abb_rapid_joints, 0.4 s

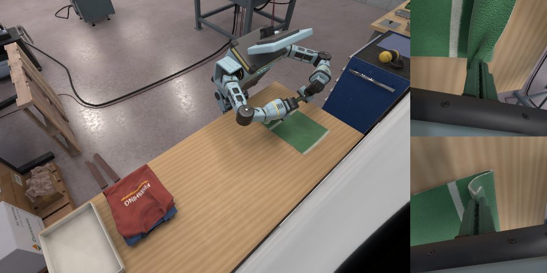R joints 110 31 -89 104 -72 96 -16, 392 -113 107, -42 1 -91, -91 0 42, 4. L joints 108 37 -87 106 106 -98 -20, 397 154 103, -42 1 -91, -91 1 42, 2. Torso joints 408. Base. Camera 868 -1086 1207, -48 37 -80, 64 77 -3
T_ROB_R: MoveAbsJ [109.8,31.3,-89.1,104.4,-72.5,95.6,-15.7], vmax, fine, tool0;
T_ROB_R: g_MoveTo 4.0;
T_ROB_L: MoveAbsJ [108.0,36.9,-87.4,105.8,105.8,-98.4,-20.1], vmax, fine, tool0;
T_ROB_L: g_MoveTo 2.2;
Set_torso [408.1];
Set_base [0.0,0.0,0.0];

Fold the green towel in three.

T_ROB_R: MoveAbsJ [106.4,26.8,-90.2,89.9,-69.2,99.5,-25.0], vmax, fine, tool0;
T_ROB_R: g_MoveTo 2.7;
T_ROB_L: MoveAbsJ [105.8,31.7,-89.9,91.3,109.3,-101.5,-29.0], vmax, fine, tool0;
T_ROB_L: g_MoveTo 0.0;
Set_torso [407.2];
Set_base [-0.1,0.0,0.0];
